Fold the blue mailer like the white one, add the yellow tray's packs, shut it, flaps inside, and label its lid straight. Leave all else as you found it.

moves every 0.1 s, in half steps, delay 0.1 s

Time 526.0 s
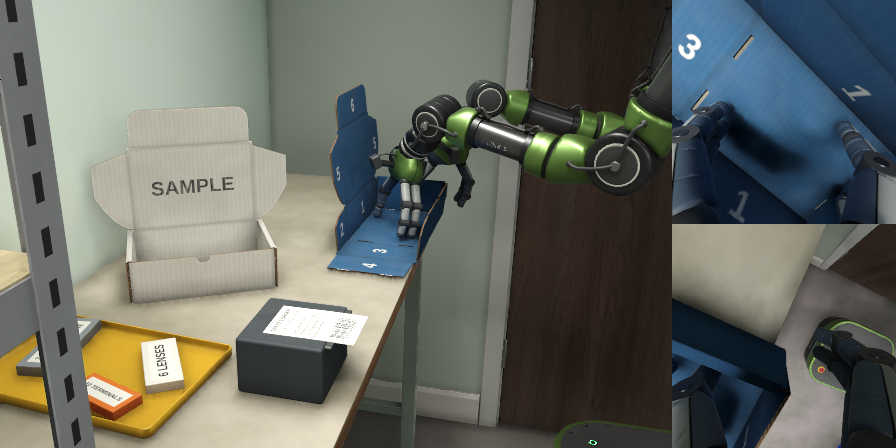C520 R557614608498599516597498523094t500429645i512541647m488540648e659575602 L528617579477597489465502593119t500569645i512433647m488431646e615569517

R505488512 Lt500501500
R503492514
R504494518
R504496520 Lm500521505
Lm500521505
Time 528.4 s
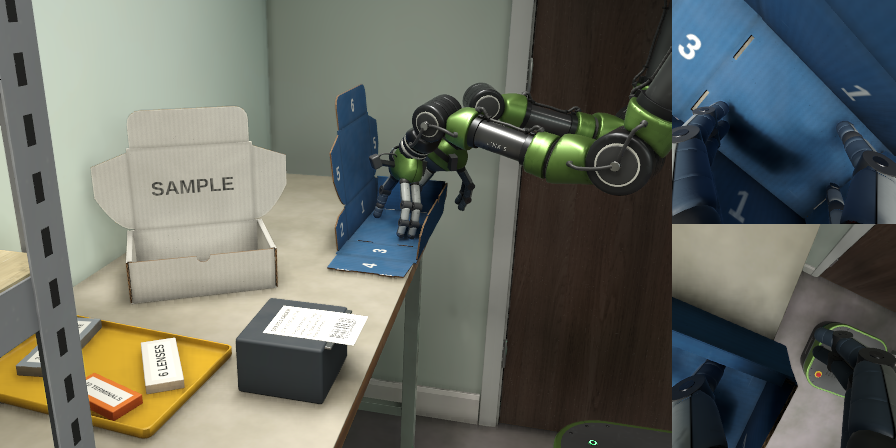C520 R557616606501598522597494522092t500432645i512541647m488540648e658575602 L528617579477597489465502593120t500569645i512433647m488431646e615569517

R504500518 Lm500525505
R504498520
R504498524 Lt500499500
R502498526
hold
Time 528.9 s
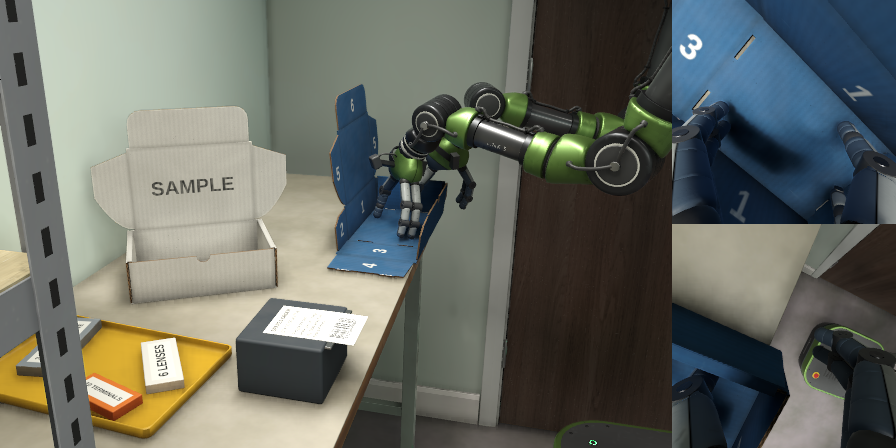C520 R558616608501598521597494524096t500428644i512541647m488540648e659575602 L528617578477597488464503593120t500570645i512433647m488432647e615569517

hold
Lt500498501
R500500516
hold
Lt500498501
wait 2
L502536496
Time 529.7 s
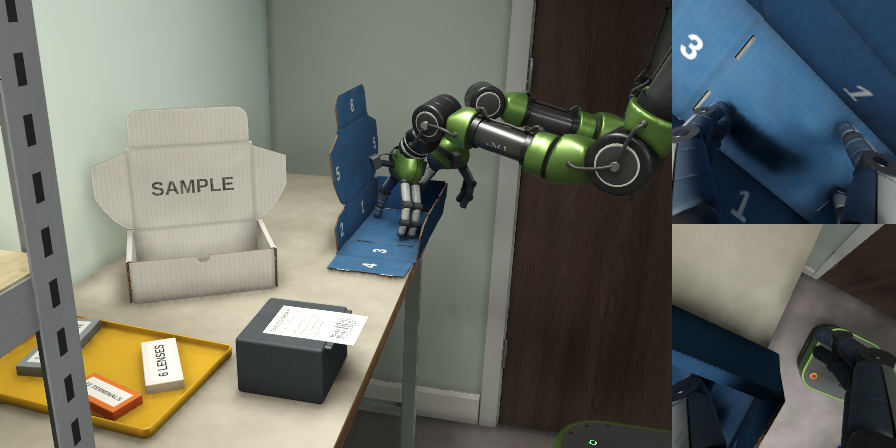C520 R559616608501598521596493526098t500426643i512541647m488540648e660575602 L528617578477597489464503593119t500569645i512433647m488432647e615569517

L502540496
R500498520 Lt500498501m500523505
R500498524
R500498526 Lt500498501
R501498528 L502542496
R501498530
R501498530
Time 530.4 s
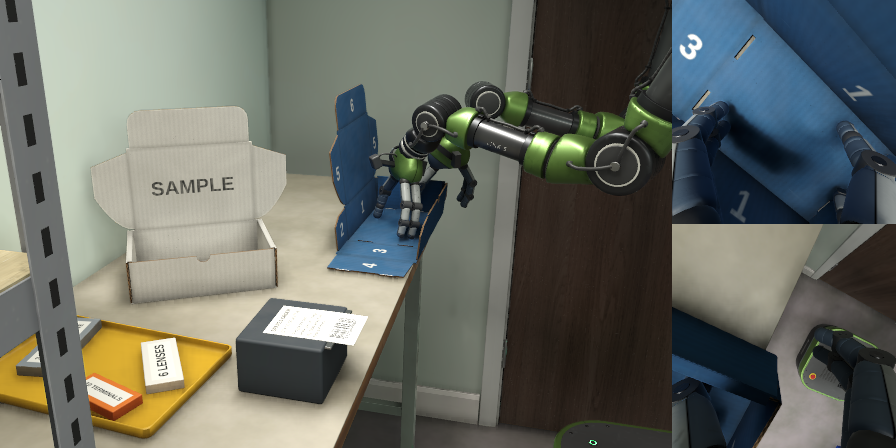C520 R559616609501598521596493527100t500424642i512541647m488540648e660575602 L528617579477597489464502593119t500569646i512433647m488432646e615569517

hold
hold
hold
R499498528 Lt500498500
R501496532
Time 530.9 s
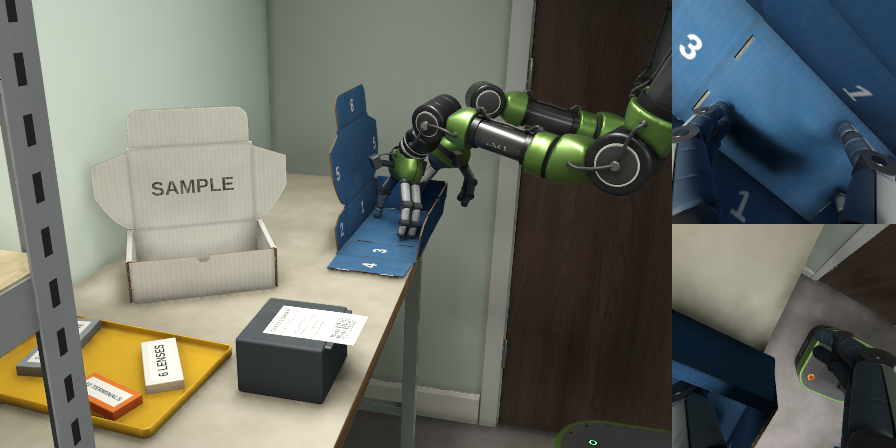C520 R559616610501598521596493528101t500423642i512541647m488540648e660575602 L528617579477597489464502593119t500569646i512433647m488432646e615569517

R501496534
R501496536
R501496534
Lm500524505
hold
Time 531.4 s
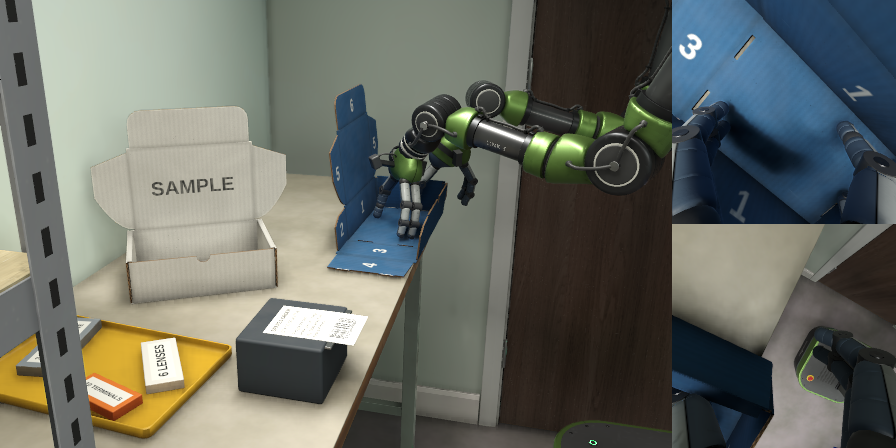C520 R560616612501598521596492528102t500421641i512541647m488540648e660576603 L528617579477597489464503593119t500569645i512433647m488432646e615569517

hold
R501498530
R501496532
R503496534
R503496536 Lt500497501
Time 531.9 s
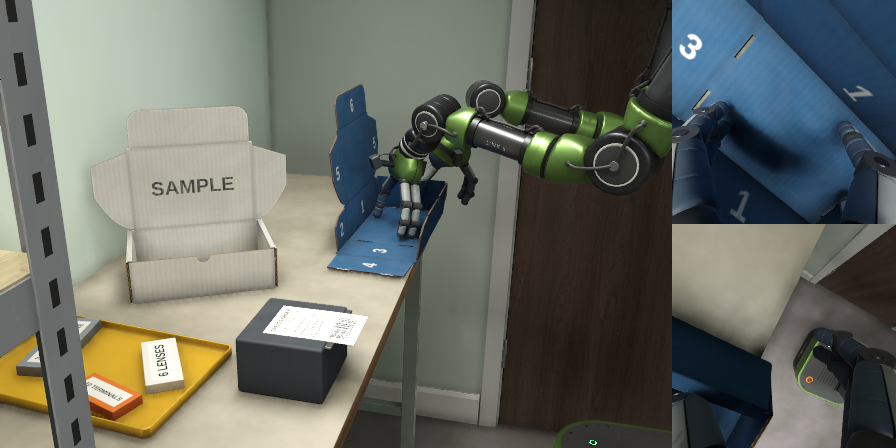C520 R560616612502597523595492529103t500421641i512541647m488540648e660576603 L528617579477597488464503593119t500569645i512433647m488432646e615569517

R503496536
hold
Lt500497502
hold
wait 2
R501502532
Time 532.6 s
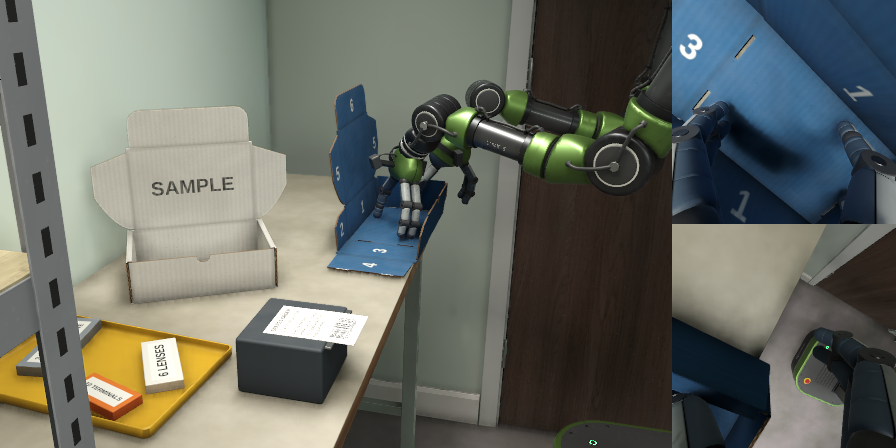C520 R560615613502597523595491530104t500419640i512541647m488540648e660575603 L528617579477597489464502593119t500569646i512433647m488432647e615569517

R501508530
R501514528
R500518526
R500520526 Lt500496500
R500522524
hold
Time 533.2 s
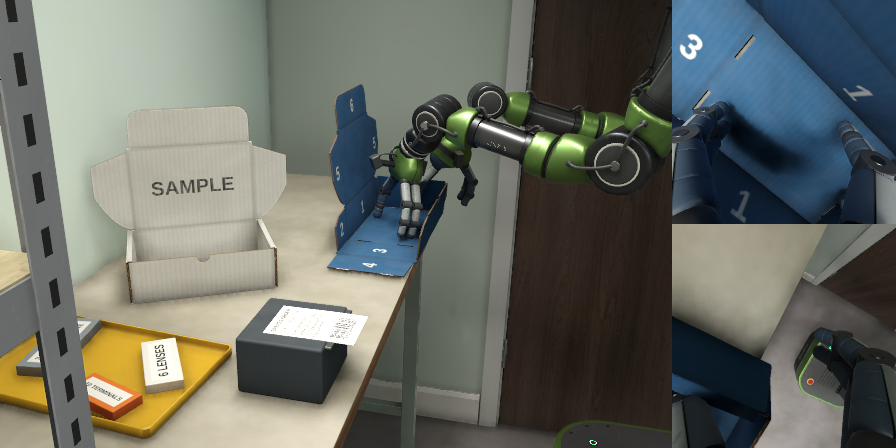C520 R560616612499597523595494529103t500421641i512541647m488540648e662576603 L528617579477597489464503593119t500569646i512433647m488432647e615569518

hold
Lt500497501
hold
hold
R500518518
R497518510
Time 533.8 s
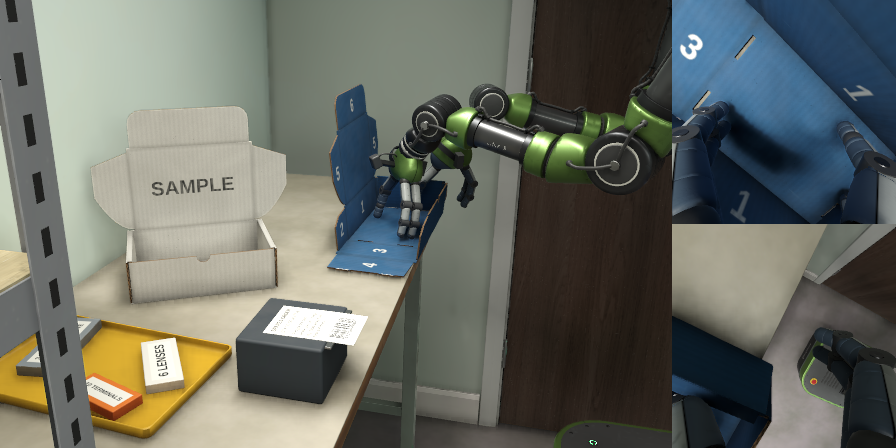C520 R560617612498597522596496528102t500422641i512541647m488540648e662576603 L528617579477597488464503593119t500569645i512433647m488433647e615569518

R494516503 Lt500497502
R494510497 L502540496
R491504491 L502538496
R491498485 L504536496
R490488483 L503532494
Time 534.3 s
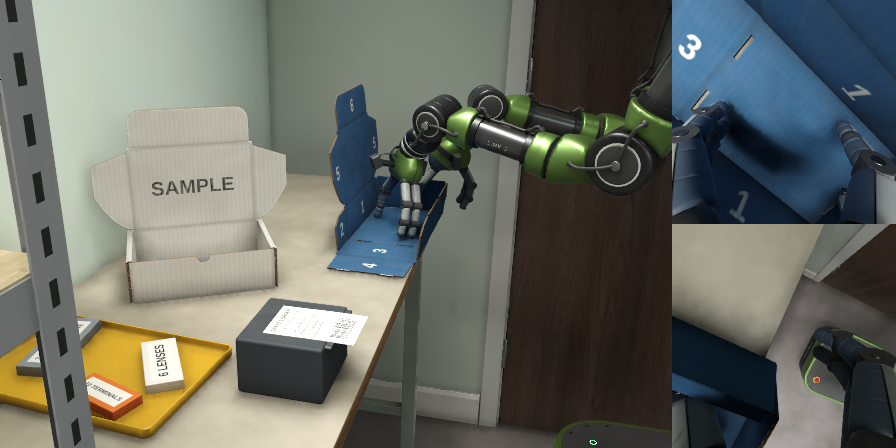C520 R559617611499598522597495524097t500427643i512541647m488540648e660576602 L528617579476597489465502594118t500567646i512433647m488431646e615569517

R492474483 L503528494t500499500
R493452487496502502500 Lm500525505
R493432491491502509500m500500499 Lt500499500m500525505
R494424499481500516500m500501499 Lt500499500
R496428504476500518500m500501499 Lt500499500m500525505
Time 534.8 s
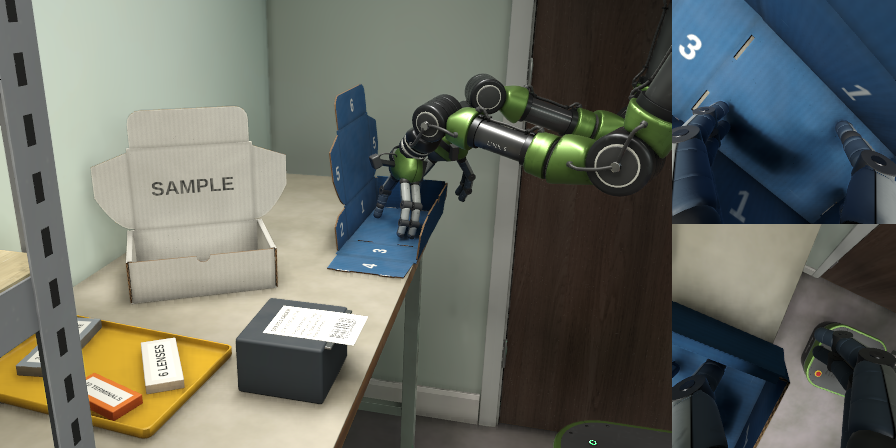C520 R557608608498598519598498522091t500433646i512541647m488540648e659575602 L528617579477597489465502594118t500568646i512433647m488432647e615570517

R499448512472498521500m500501499 Lt500499500
R502468520472498521500 Lt500499500
R504490524476498520500 Lt500499500
R506502524482498518500 Lt500500501
R506516516 Lt500500501
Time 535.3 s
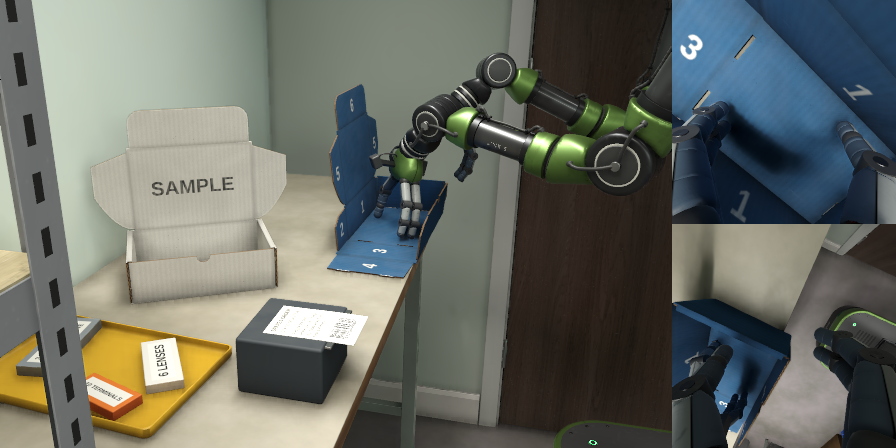C520 R557599611482598499596517521091t500433646i512541647m488541647e665576603 L528617579477597488465503594119t500568645i512433647m488432647e615569517

R501520506 Lt500500501m500524504
R498518500 Lt500500499
R498510498500500500500 Lt500500499
hold
hold
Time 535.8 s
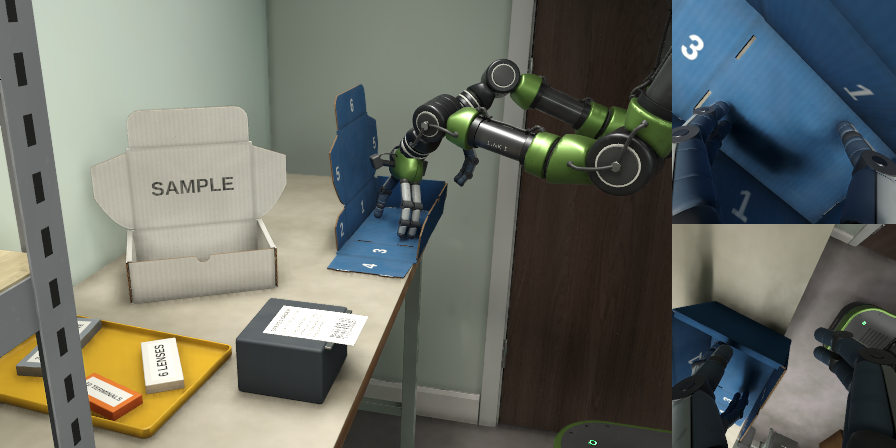C520 R558602612479598496595521521091t500433646i512541647m488541647e667576603 L528617578477597488465503594119t500569645i512433647m488433647e615569517

Lm500523504
hold
hold
Lm500522504
R496502500
hold
Lt500499501
R498502498
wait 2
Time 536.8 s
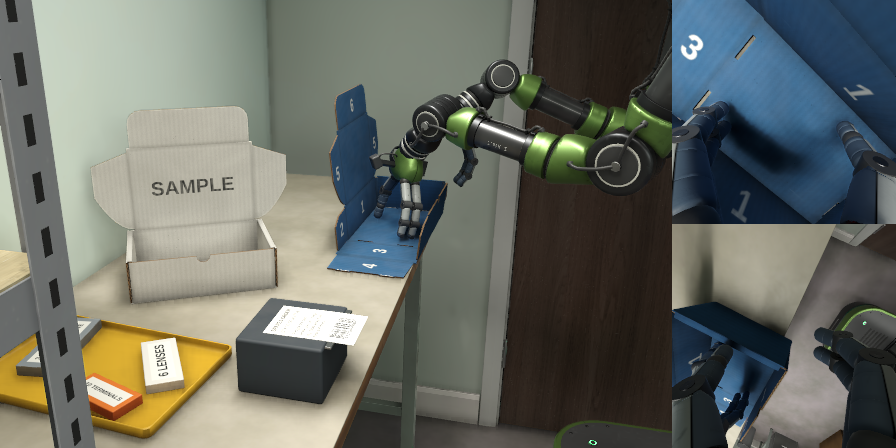C520 R557602612479598496595521521091t500433646i512541647m488541647e667576603 L528617579477597489465503594119t500569646i512433647m488433647e615570517

Lm500522505
R500506500 Lm500521505
R500516500
R498524500
R498528498
R498532500
R500534500
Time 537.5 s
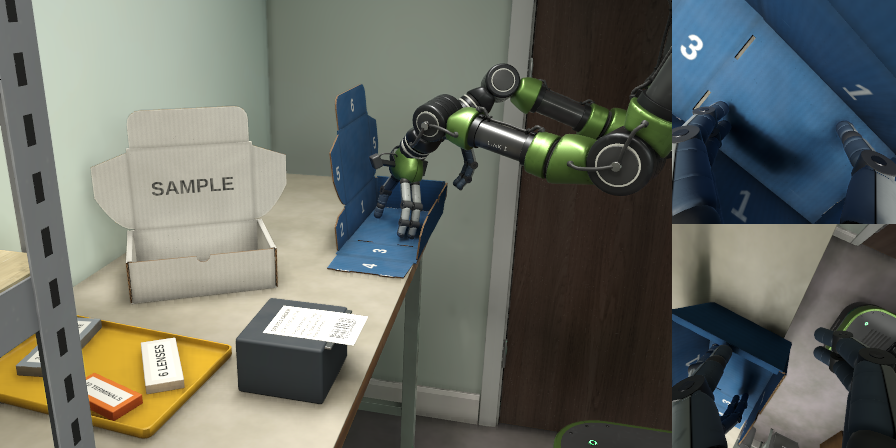C520 R557605612477597496595523521094t500430645i512541647m488541647e668576603 L528617579477597489465503594118t500568646i512433647m488433647e615569517

R498532502 Lt500500499
Lm500520504
hold
hold
Lm500519504
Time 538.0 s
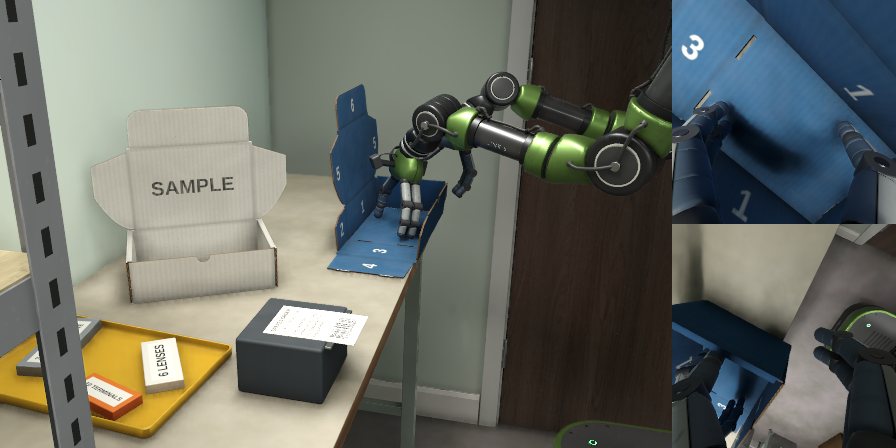C520 R557608611478597496595523523098t500426643i512541647m488541647e669576603 L528617578477597488465503594118t500569645i512433647m488433647e615569517

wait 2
R500488502
R500470498 Lm500518504
R500460500 Lt500500501
R500462504 Lt500501501
R501474508
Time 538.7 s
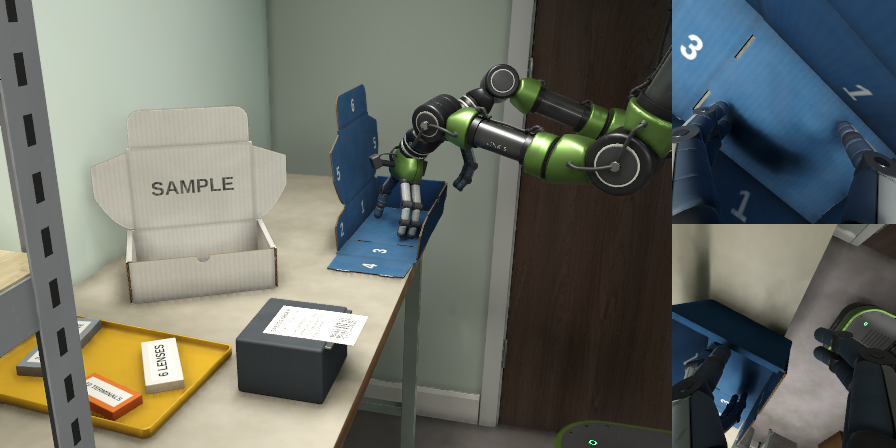C520 R557603612479598496595521522092t500432645i512541647m488541647e667576603 L528617579477597489465503594118t500568646i512433647m488432647e615570517

R501488508 Lm500519504
R501502506
R500514502
R502522500
R502524500 Lt500500499
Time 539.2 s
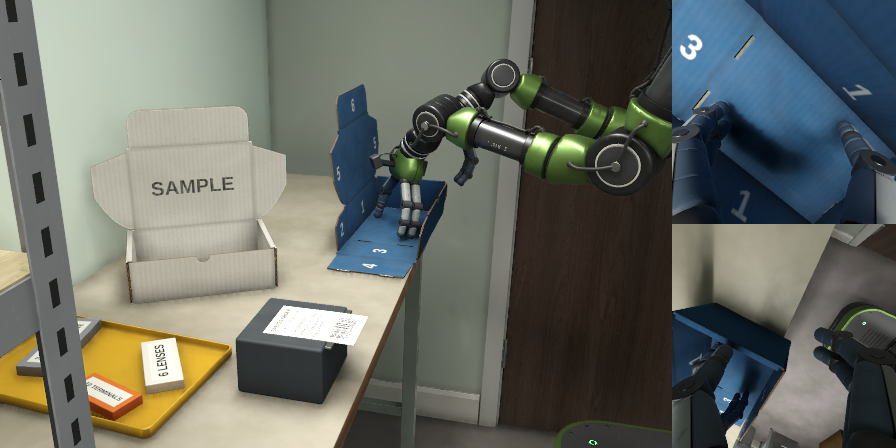C520 R558603613479598496595521521091t500433646i512541647m488541647e667576603 L528617579477597489465502594119t500569646i512433647m488432647e615570517

R504526502
R506528501
R506534501 Lm500518504
R506536501
R504534502
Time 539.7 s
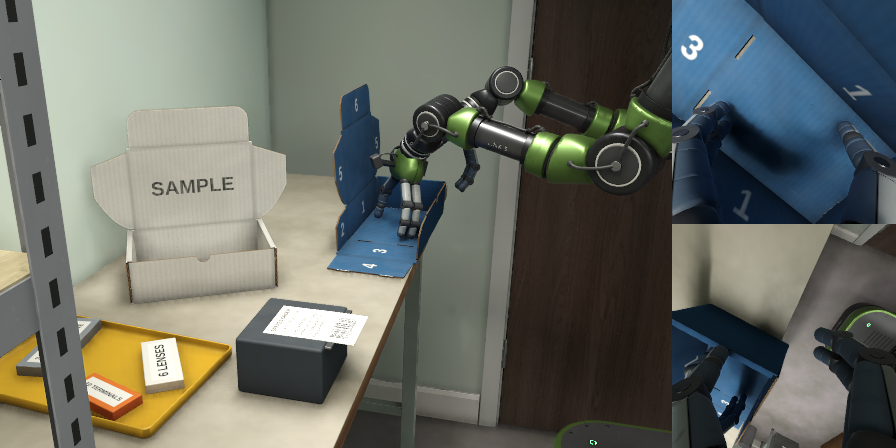C520 R559606613475597495594525521097t500427643i512541647m488541647e671576603 L528617578476596488465503594119t500569645i512433647m488433647e615569517

hold
hold
Lm500516504
hold
hold
R492494499
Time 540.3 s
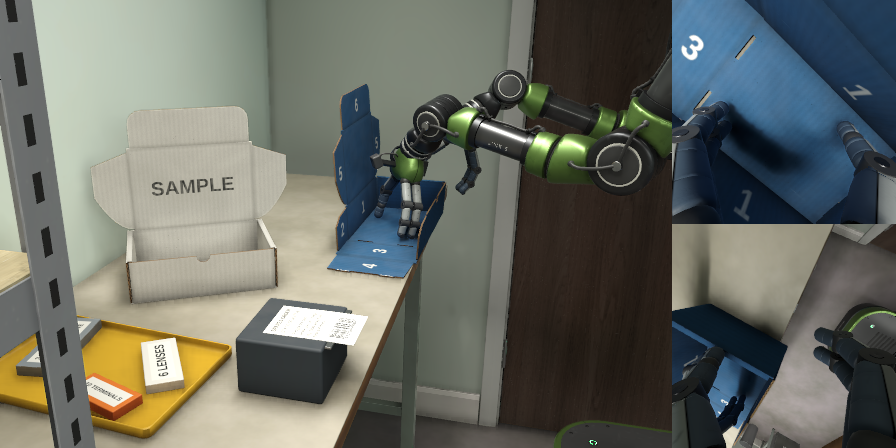C520 R559606613474596495594527521099t500425642i512541647m488541647e672576602 L528617578476596488465503594119t500569645i512433647m488433647e615569517

R488464497503498488500
R488438499507488491500 Lm500515504
R494424501512476499500 L501524494510502503500
R500436502515466505500 L505506491510506503500t500500501
R500458500515460509500 L509488491510512499500
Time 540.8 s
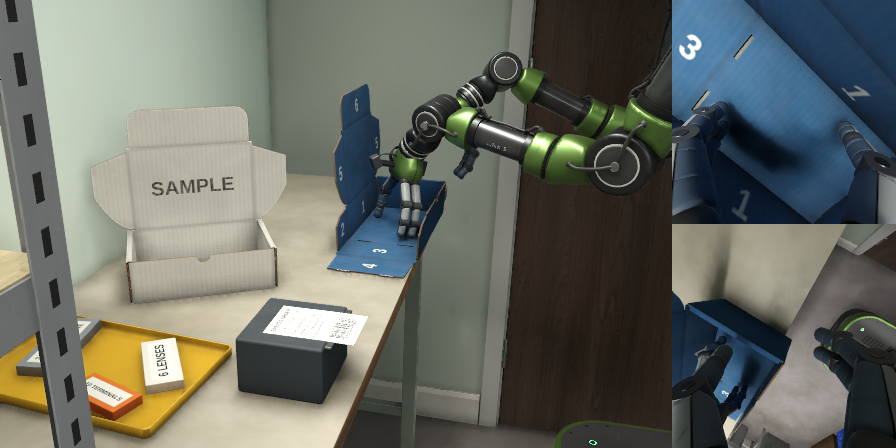C520 R558595614476597498591523533091t500433646i512541647m488541647e666576604 L528617579477597489466503594119t500569645i512433647m488433647e615570516

R500474500513456511500 L514486495510524495500
R500480500511456513500 L518490500509534489500
R500482502511456515500 L524496504507540485500m500504501
R502482502511456515500 L526500503504542484500m500494498
R500484502511456515500 L525504506504542482500m500488497
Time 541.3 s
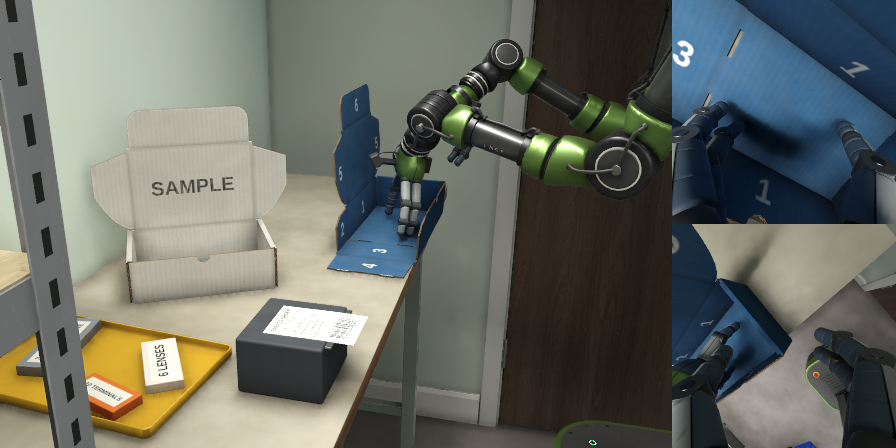C520 R557591614467595498573527563091t500433646i512541647m488541647e665576604 L532615579484599498488500599112t500569646i512433647m488446650e614570515

R500484500511456513500 L522506504502542480500m500487497
R498484500513456513500 L522506504502542480500
R498484500513456513500 L523506506502542480500m500495498
R500484502511456513500 L525506506502542480500
R500484502511458513500 L526506503502542482500
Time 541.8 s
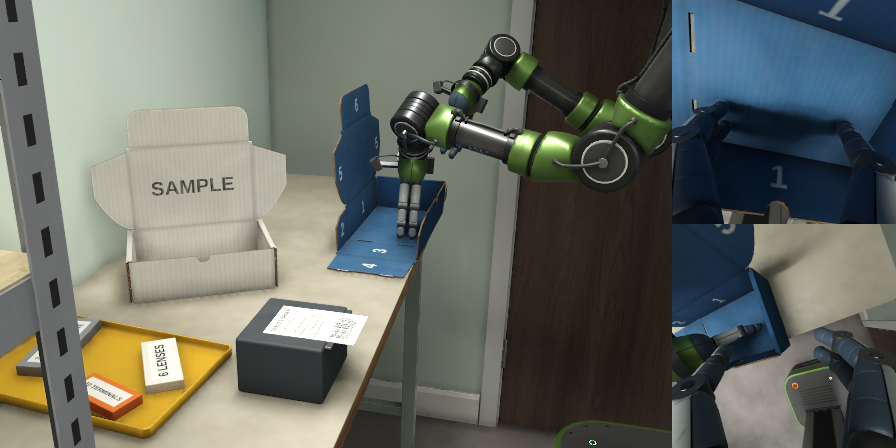C520 R557587614459591494545526586091t500433646i512541647m488541647e662576606 L537617580499600502520498598119t500569646i512433647m488432647e608567517

R500488500507470509500 L532506501502534484500
L538506496501524488500
L544508494501512492500
L545508492i500505502m500502501
L545510490502498496500i500506502
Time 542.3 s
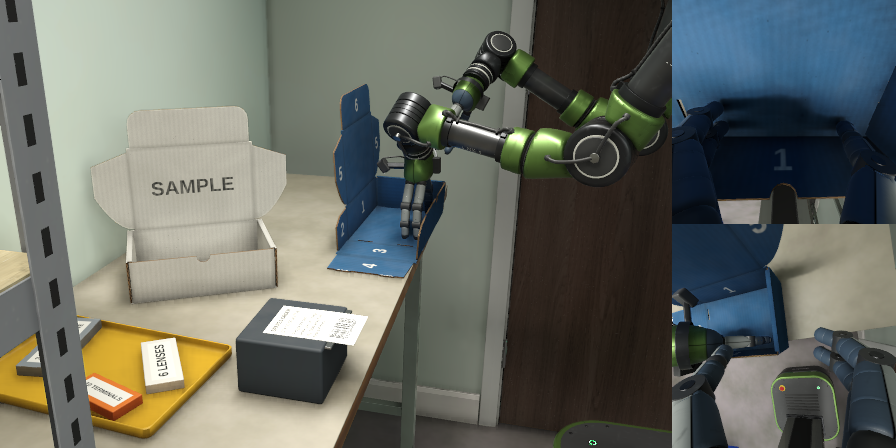C520 R556586614456590491532525591091t500433646i512541647m488541647e660575607 L544617580506600502537496593123t500569646i512428645m488430646e608567517

L541510488502494496500i500508503
L531510491i500509503m500503501
L518510494t500500499i500509503m500504501
L490508499502488498500i500510504m500504502
L466506501502480502500i500511504m500505502
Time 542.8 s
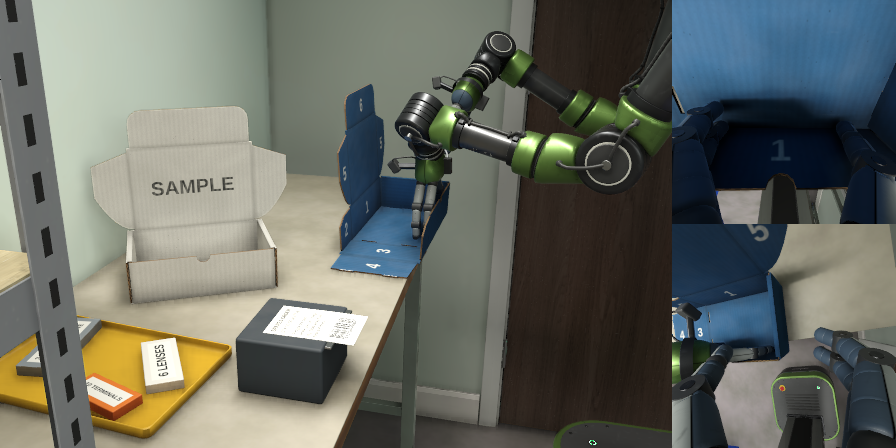C520 R556586614457590491532525591091t500433646i512541647m488541647e660575607 L547617579506600501536497593122t500569645i512428645m488431646e611568516

L456504498503468510500i500511504
R500500500 L459504494503462514500i500510503
L467504489504458518500i500508502
L473502487504456518500m500499499
L474502484504456520500i500503500m500498499
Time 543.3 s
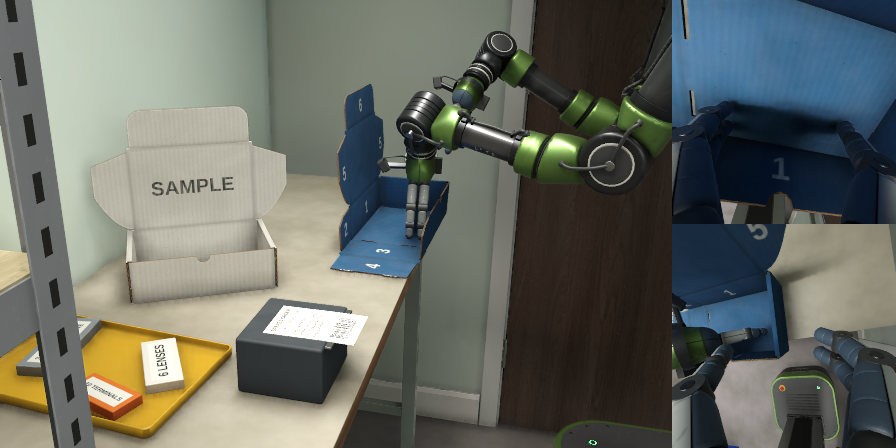C520 R556586614457590491532525591091t500433646i512541647m488541647e660575607 L539617579495600501510499600115t500569645i512439649m488435648e613569515

L476500484504456520500i500500499m500497499
L477500486502456520500i500497499
L477500486502456520500i500494499
L477500488502454522500i500494499
L477504488502456522500i500495499m500499500
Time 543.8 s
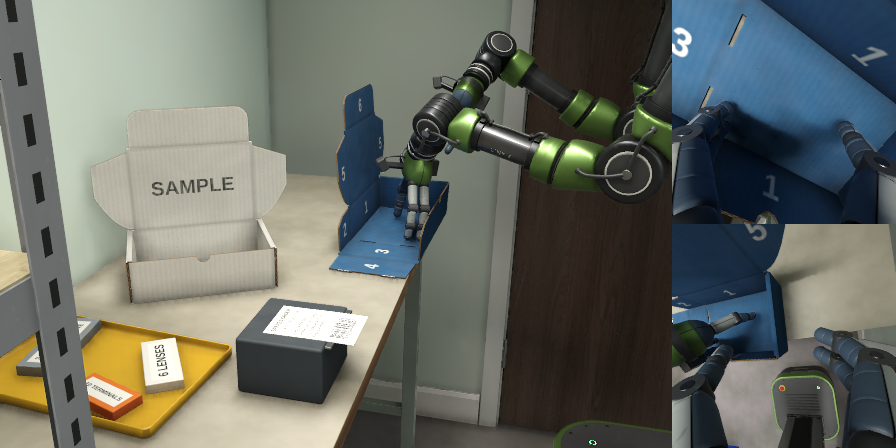C520 R556586614457590491532525591091t500433646i512541647m488541647e660575607 L533616576482598498478498597118t500569645i512436648m488432647e619572512

L483518490502466516500
L487530493501480512500
L495534494
L499532492502496504500m500504502
Lm500506503
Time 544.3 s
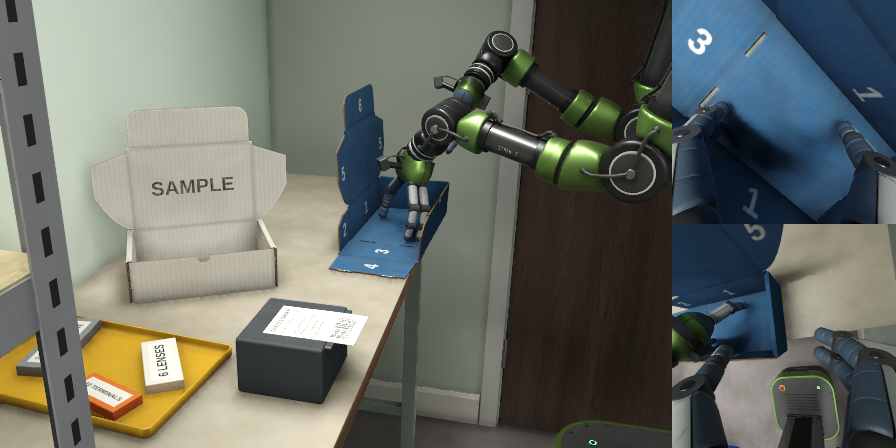C520 R557586615456590491532525591091t500433646i512541647m488541647e660575607 L530617576476597491463499593122t500569645i512433647m488427644e619571513

L503528490508500503500m500508503
Lm500509504
Lm500510504
Lm500511505
Lm500512505
R502498496 Lm500512505
Lm500513505
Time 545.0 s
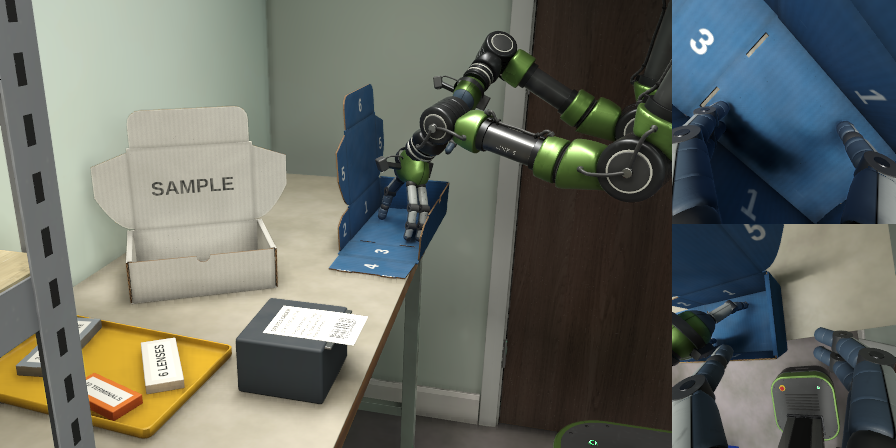C520 R557586615456590491532525591091t500433646i512541647m488541647e660575607 L530617576477597490462501592121t500569645i512433647m488428645e619571514

Lm500514505
Lm500515505
Lm500516505
Lm500516505
Lm500517505
R482496504498492502500t500508500i500509500m500509500
R454488519495480509500t500512500 Lm500518505
R427480531491470515500t500511500 Lm500519505
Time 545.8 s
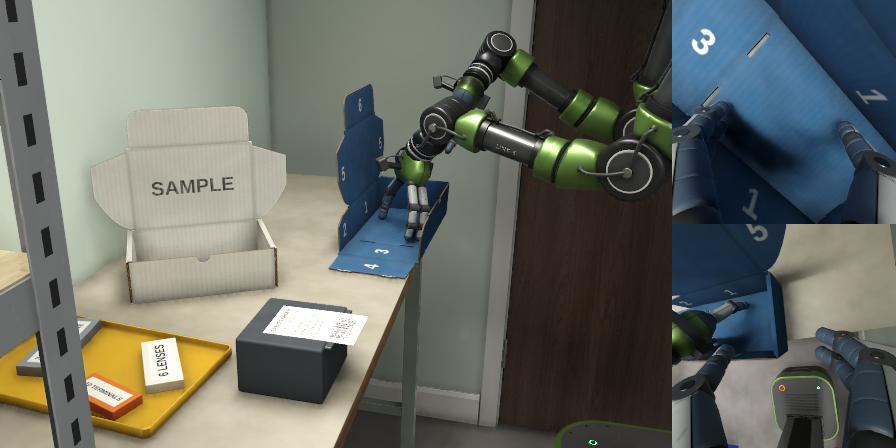C520 R554585615455589488528526592090t500440646i512547647m488546647e657575608 L531617575477597490462501593120t500569645i512433647m488429646e619571514

R411476541488464517500t500504500i500502500
R405478539486462517500t500502501i500496500m500497500 Lm500519506
R403484533485462515500t500502500i500501500m500501500 Lm500520506
R404488521483462514500t500503500i500501500 Lm500521506
R404490509483464510500
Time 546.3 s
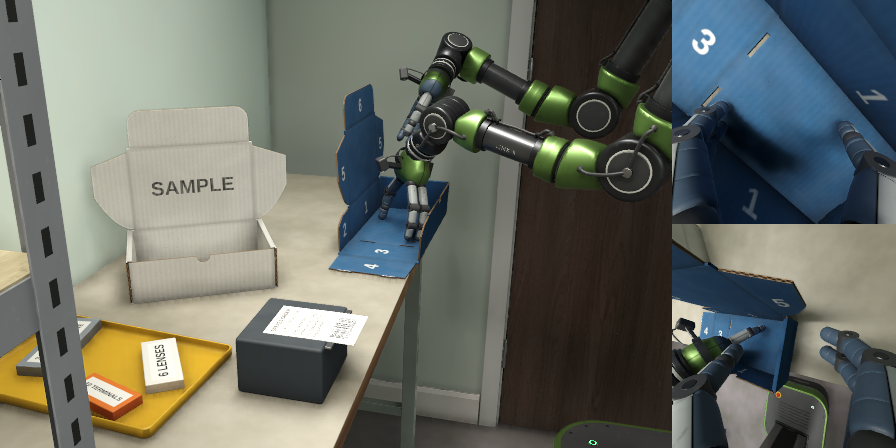C520 R534581623452581466498538593086t500446646i512549647m488549647e635566621 L530617575477597489462501592121t500569645i512433647m488429646e619571514

R419490490479472508500t500500499m500501500 Lm500522505
R443490467476482504500t500504500i500496500m500496500 Lm500523505
R470492457480498498500t500502500i500501500m500500499 Lm500524505
R492494461491518493500t500504500i500498500m500497500
R505498471501534488500t500500499i500502500m500502500 Lm500525505
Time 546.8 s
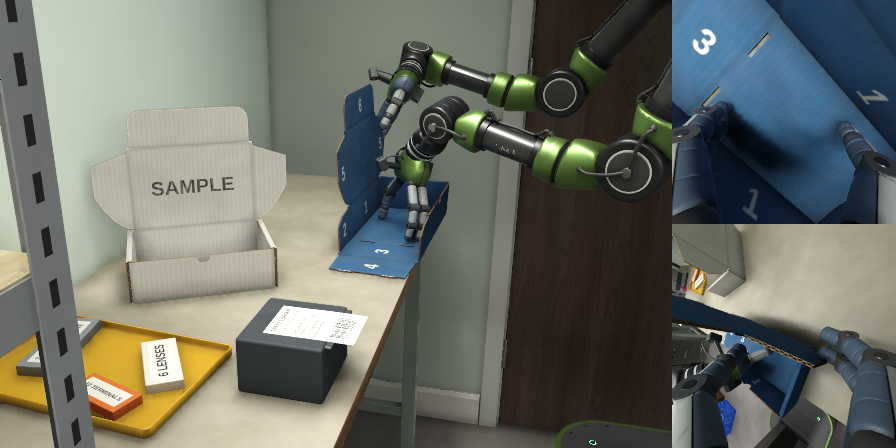C520 R523579617454574450488551585082t500449646i512548647m488548647e624560625 L531617575477597489462501592120t500569645i512433647m488430646e619571514

R512500477505542485500m500502500
R512500479505544485500t500499500 Lm500525505
R512500481505546485500m500501500 Lm500525505
R510500479507546485500
R510500479507546485500 Lm500526505
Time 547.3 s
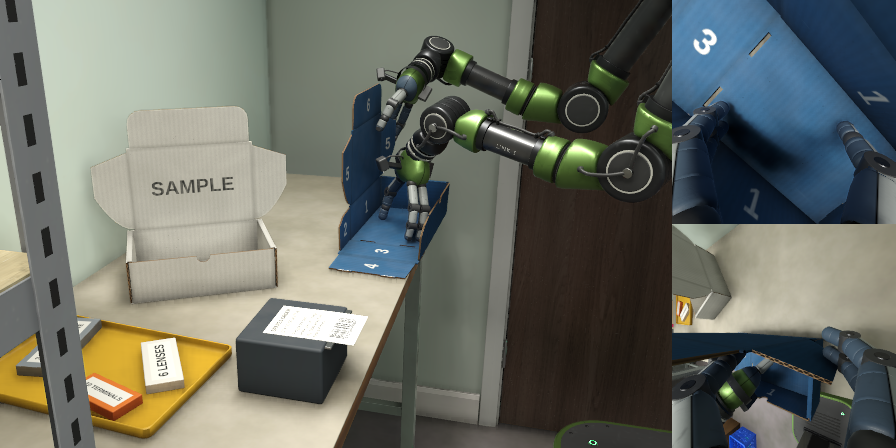C520 R525579614450581469522547586084t500449645i512549647m488552647e634567617 L531617575477597489462501592120t500569645i512433647m488430646e619571514

R508500483505536487500m500498500
R507500489503522494500 Lm500527505
R504488502503504492500
R504468518505490485500m500497500 Lm500527505
R505446534506480479500
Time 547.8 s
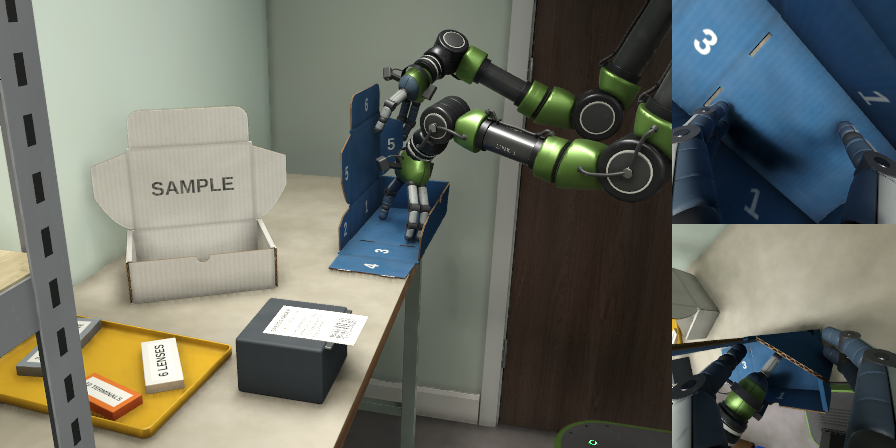C520 R527577613452585478536541584084t500449645i512549647m488551647e636568614 L531617575477597489462501592120t500569645i512433647m488431646e619571514

R506438544507476473500m500497500 Lm500528506
R507436552509478469500m500497500 Lt500500501
R508438560509482467500m500498500
R507448552509488471500m500501500 Lm500529505
R503468532506494481500
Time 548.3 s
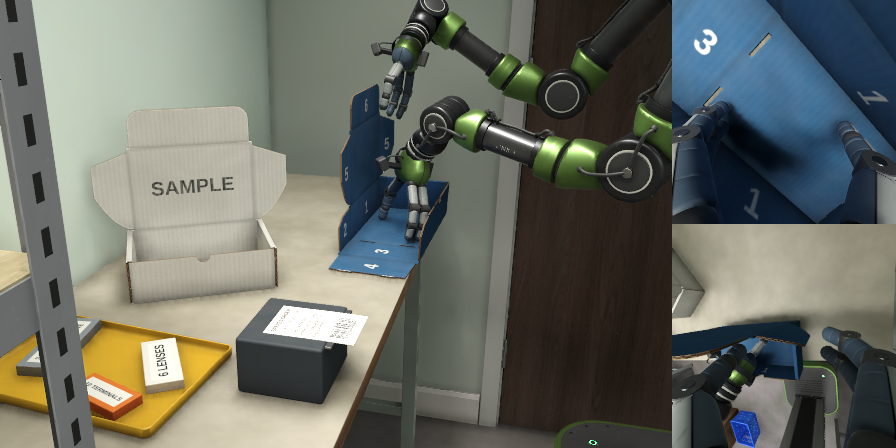C520 R529564624475594478531529591083t500449645i512549647m488549647e619557624 L531617575477597489462502592120t500569646i512433647m488430646e619571514

Lm500530505
hold
Lm500531505
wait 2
Lm500531505
R498502498
hold
R498502498 Lm500532505
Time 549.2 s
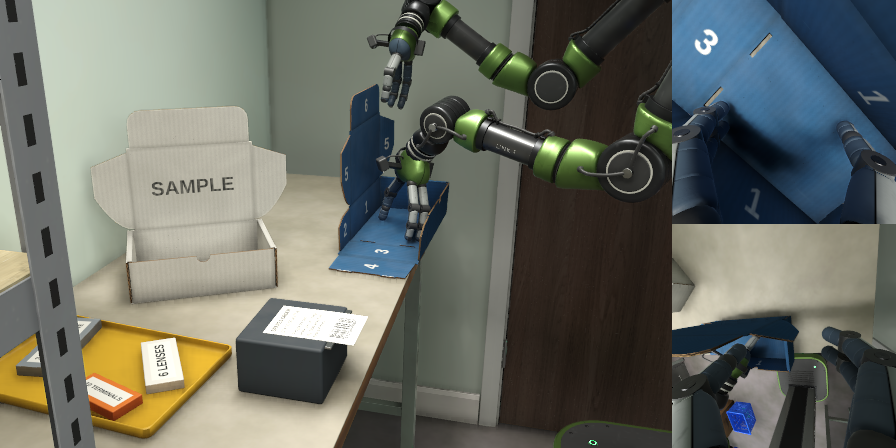C520 R529563626478595479531527591083t500449645i512549647m488550647e617555625 L531617575477597489462502592120t500569646i512433647m488431646e619571514

R498502498
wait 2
Lm500533505
R494502499498498498500t500504500i500496500m500496500
R474504502495496494500t500512500i500488500m500488500
R452510505493492491500t500512500m500488500
R438520498493490487500t500512500i500488500m500488500 Lm500534505
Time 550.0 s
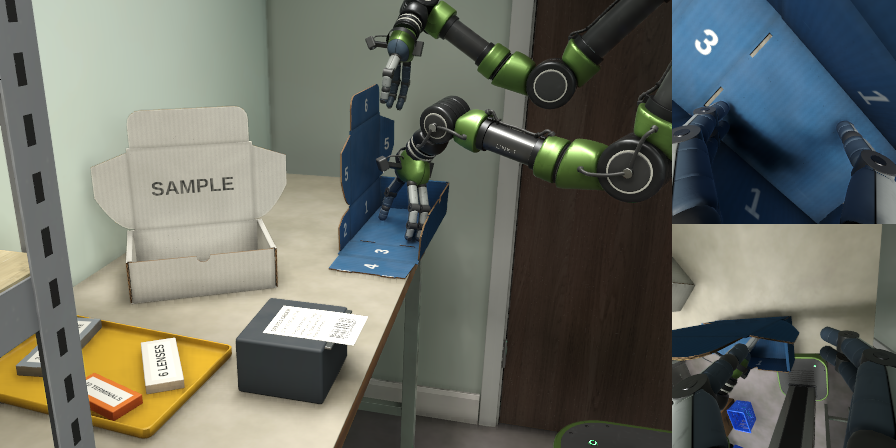C520 R527563626481595477530528591070t500456646i512543647m488543647e613552626 L531617575477597489462502592120t500569646i512433647m488431646e619571514

R439530488491488485500t500512500i500488500m500488500
R449538475491490485500t500503500i500497500m500497500
R466544463491490487500t500511498i500491499m500491499
R484550455491492487500t500501500i500499500m500499500 Lm500535505
R502550456493496487500t500509498i500492499m500493499
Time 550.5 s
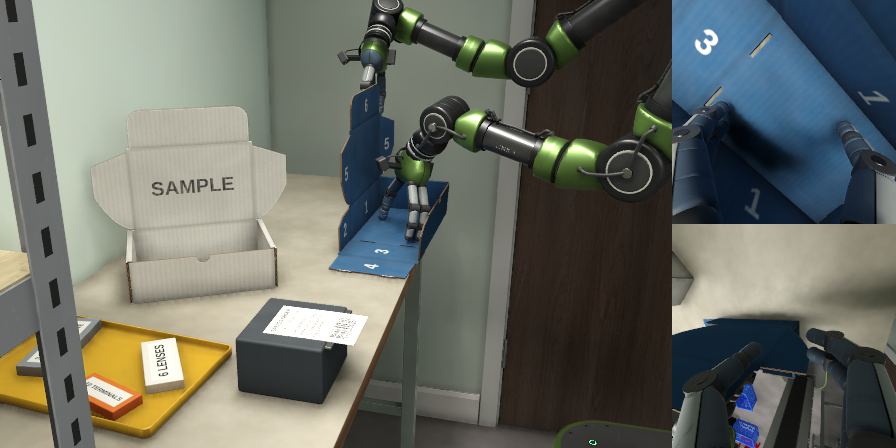C520 R517571622493595469526531591044t500470645i512531647m488531646e603542627 L531617575478597489462502592120t500569646i512433647m488431646e619571514

R521536466495508486500t500500501i500499500m500498500
R534520475496522484500t500506499i500495499m500495499
R533506485499534486500t500498501i500501500m500500501
R527500487499540488500 Lm500536505
R519498490499544492500m500502501
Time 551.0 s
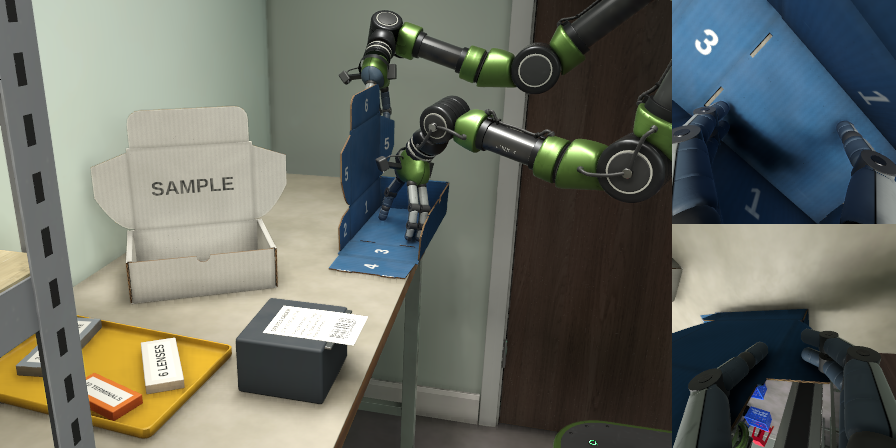C520 R522576616499594466540531586037t500473645i512527646m488527646e609549623 L531617575477597489462502592120t500569646i512433647m488431646e619571514

R513500489499546492500
R509500487499546492500
R507500485497544490500 Lt500500499
R506500483495544488500m500497499
R504500480491544487500 Lm500537505
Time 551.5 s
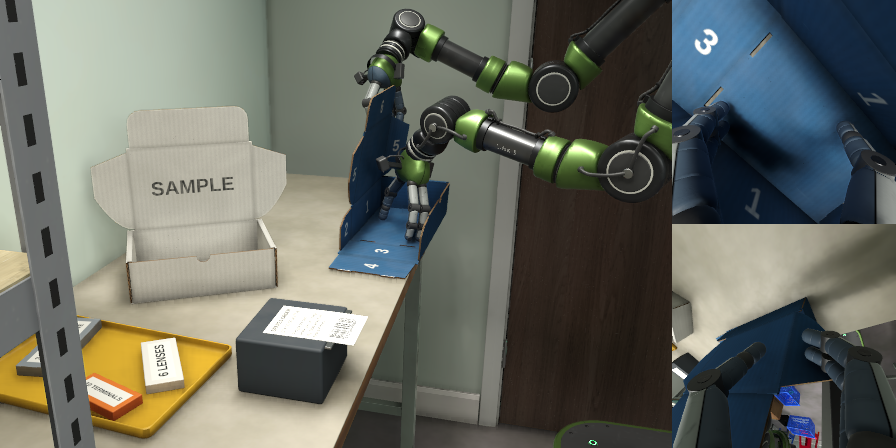C520 R524576614494594467568528568042t500471645i512528646m488531647e618557620 L531617575477597489462501592120t500569645i512433647m488431646e619571513

R502502476483540488500m500496499 Lt500499500
R499504470475536486500m500495499
R497506466469528487500m500495499
R494508462462520486500m500496500
R496510458458514486500 Lm500538505
